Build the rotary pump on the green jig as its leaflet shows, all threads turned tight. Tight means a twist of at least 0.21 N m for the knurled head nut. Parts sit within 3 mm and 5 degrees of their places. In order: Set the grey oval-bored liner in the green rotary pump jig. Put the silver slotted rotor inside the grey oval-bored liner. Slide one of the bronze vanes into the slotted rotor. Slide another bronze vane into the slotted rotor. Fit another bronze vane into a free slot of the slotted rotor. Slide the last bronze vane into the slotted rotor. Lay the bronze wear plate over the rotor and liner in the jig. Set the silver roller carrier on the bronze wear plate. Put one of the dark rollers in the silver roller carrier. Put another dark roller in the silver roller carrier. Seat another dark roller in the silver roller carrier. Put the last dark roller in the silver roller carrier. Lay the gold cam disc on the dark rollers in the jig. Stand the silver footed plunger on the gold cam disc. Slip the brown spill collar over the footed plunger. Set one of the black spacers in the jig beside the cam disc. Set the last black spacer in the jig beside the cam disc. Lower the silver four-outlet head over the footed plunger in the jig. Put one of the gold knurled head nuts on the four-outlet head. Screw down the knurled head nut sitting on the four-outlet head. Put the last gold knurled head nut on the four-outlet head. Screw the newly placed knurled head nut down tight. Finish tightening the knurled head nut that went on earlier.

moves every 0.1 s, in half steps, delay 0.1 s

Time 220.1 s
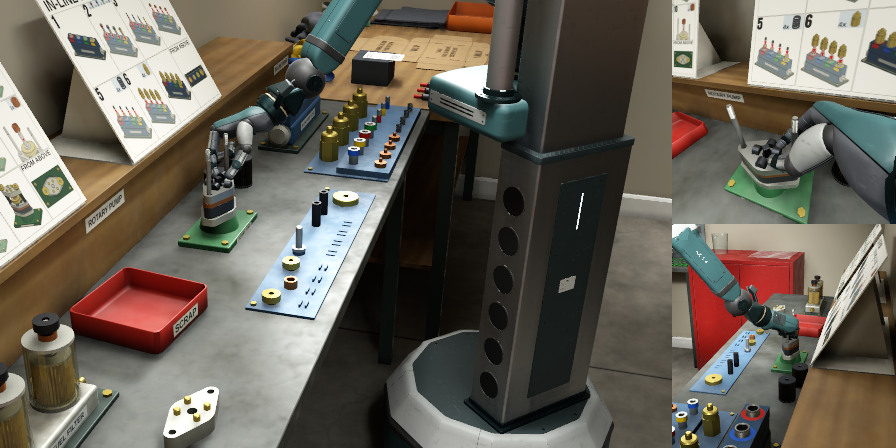C525 R452642601485574435403501523005t516532624i516558625m507545562e542540660

hold
R500502500
hold
hold
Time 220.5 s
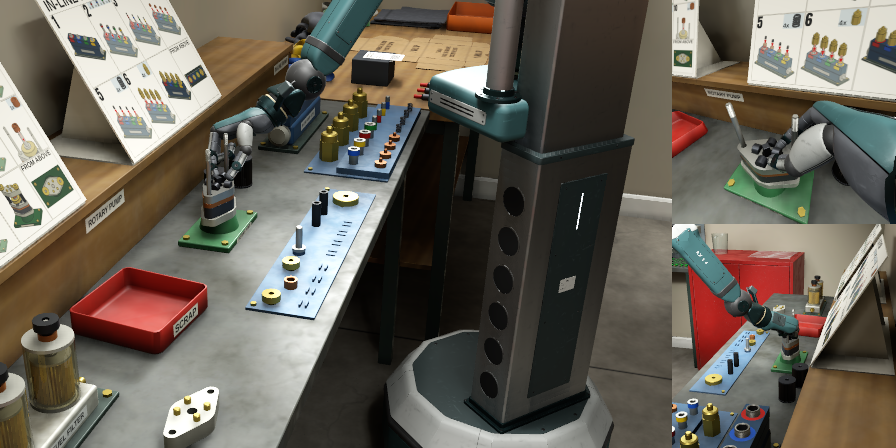C525 R452642601485574435403501523005t516532624i516558625m507545562e542540660

Ri501493498
Rt501506499i501495499m500500501
R499500502m500500502
Rt500504499i500496499
Rt500501499i500498499m499500500
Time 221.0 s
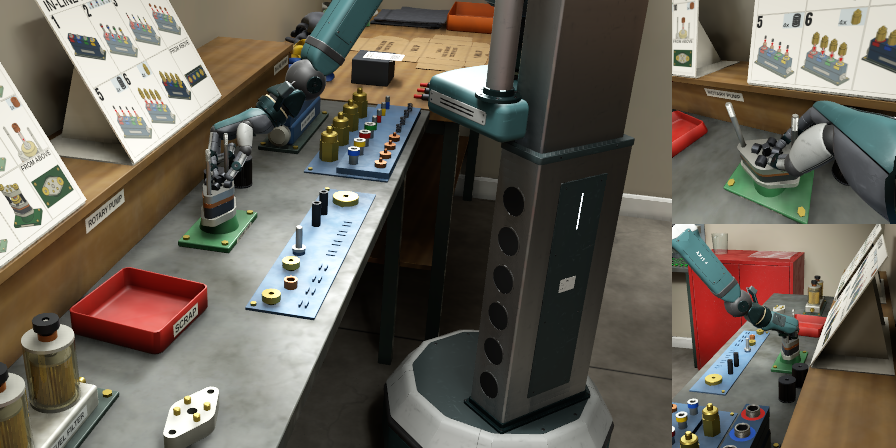C525 R452642602485574435403501523005t517532624i516559626m507545563e541540660

Rt500499500i500501500m500500499
Rt500497500i500503500
Rt500497500i500503500
hold
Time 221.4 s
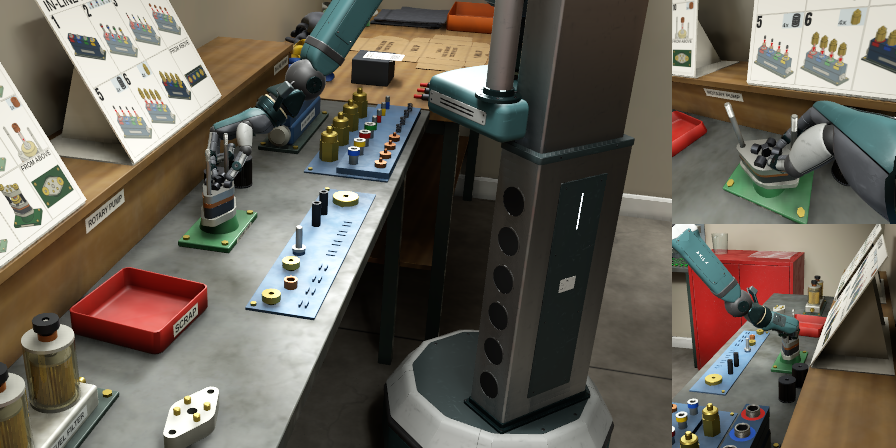C525 R452642602485574435403501523007t516530624i516560626m507545563e541541660

Rt500501500
Rt500501500
R500496500
R500480500
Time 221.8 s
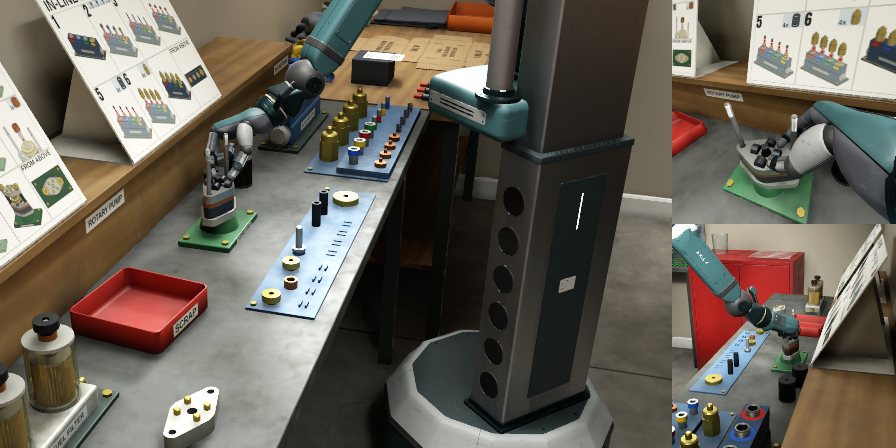C525 R452642602485574435403501524010t516529624i516562626m507545563e541541660

R500462500i499502500m500499503
R501440502t499500500m500500504
R500426500m500497506
R500428500m500497505
